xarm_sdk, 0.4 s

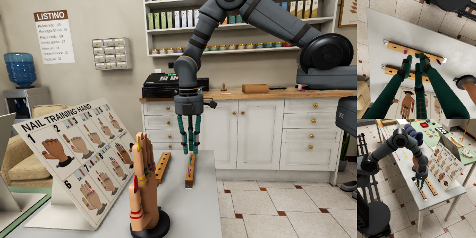R 573 -104 837, -1 1 -100, -94 35 1, 25. Base. Camera 409 575 1127, 28 -93 -24, -96 -28 -4
arm.set_servo_cartesian([573.3, -103.8, 837.5, 179.4, 0.1, -110.7])
arm.set_gripper_position(164)
base.move(0.0, 0.0, 0.0)

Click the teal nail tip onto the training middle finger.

arm.set_servo_cartesian([574.9, -104.5, 834.1, 179.8, -0.1, -110.9])
arm.set_gripper_position(111)
